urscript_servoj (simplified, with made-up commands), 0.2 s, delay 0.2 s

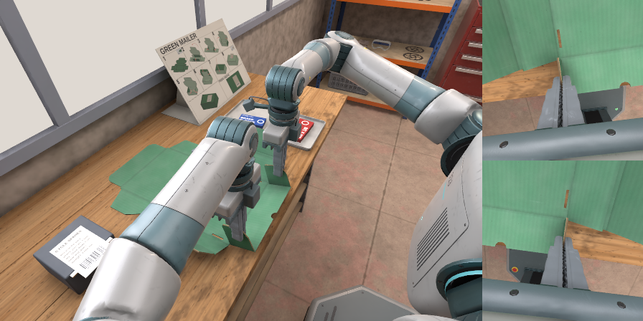R joints 100 29 -85 118 -75 95 -91, 479 -84 69, -4 0 -100, 2 -100 0, 2. L joints 104 38 -90 122 106 -92 85, 476 146 69, -4 0 -100, 1 -100 0, 2. Torso joints 558. Base. Camera 295 458 606, 37 -65 -66, -87 -49 0
right: servoj([1.7457, 0.5061, -1.4808, 2.0595, -1.3160, 1.6538, -1.5874])
right: rq_move(250)
left: servoj([1.8211, 0.6606, -1.5744, 2.1232, 1.8543, -1.6014, 1.4763])
left: rq_move(250)
set_torso([0.558])
set_base([0.000, 0.000, 0.0000])

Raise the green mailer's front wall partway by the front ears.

right: servoj([1.6870, 0.3956, -1.5598, 1.5374, -0.9636, 1.8434, -1.9286])
right: rq_move(247)
left: servoj([1.7158, 0.5296, -1.6060, 1.6023, 2.1868, -1.8438, 1.1619])
left: rq_move(247)
set_base([0.000, 0.000, -0.0001])
